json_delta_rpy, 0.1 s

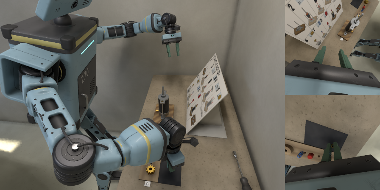R 478 -329 48, -1 -1 -100, 42 -91 0, 9. L 528 277 272, 12 -50 -86, -97 -22 -1, 43. Base. Camera 455 -745 695, -11 81 -57, 99 8 -9

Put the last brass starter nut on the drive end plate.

{"right": {"position": {"x": -2.4, "y": 15.5, "z": 11.5}, "rotation": {"roll": 0.2, "pitch": 0.0, "yaw": 7.1}, "grip": 0.00}}
